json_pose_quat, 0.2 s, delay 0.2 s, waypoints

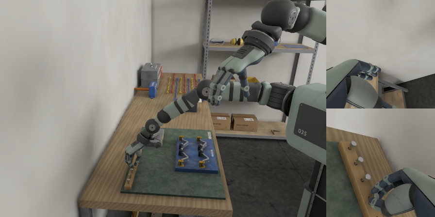R 625 -484 911, 1 0 -100, 100 -10 1, 5, tips 13 30 104, 20 48 105, 5 47 105, -8 34 54. L 567 58 1415, 0 0 -100, -100 0 0, 81, tips 13 10 103, 18 -89 104, 3 -89 105, -11 -90 102. Base. Camera 951 507 1613, -40 -84 -38, -90 43 2
{"right": {"position": [0.625, -0.484, 0.911], "rotation": [0.001, 0.740, 0.673, 0.004], "gripper": 0.005, "thumb": [0.013, 0.030, 0.104], "index": [0.020, 0.048, 0.105], "middle": [0.005, 0.047, 0.105], "ring": [-0.008, 0.034, 0.054]}, "left": {"position": [0.567, 0.058, 1.415], "rotation": [0.000, -0.707, 0.707, 0.001], "gripper": 0.081, "thumb": [0.013, 0.010, 0.103], "index": [0.018, -0.089, 0.104], "middle": [0.003, -0.089, 0.105], "ring": [-0.011, -0.090, 0.102]}, "base": [0.000, 0.000, 0.000]}

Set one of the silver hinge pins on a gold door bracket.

{"right": {"position": [0.623, -0.485, 0.937], "rotation": [0.002, 0.737, 0.676, 0.003], "gripper": 0.000, "thumb": [0.014, 0.039, 0.101], "index": [0.019, 0.042, 0.103], "middle": [0.005, 0.042, 0.103], "ring": [-0.008, 0.034, 0.051]}, "base": [0.000, 0.000, 0.001]}
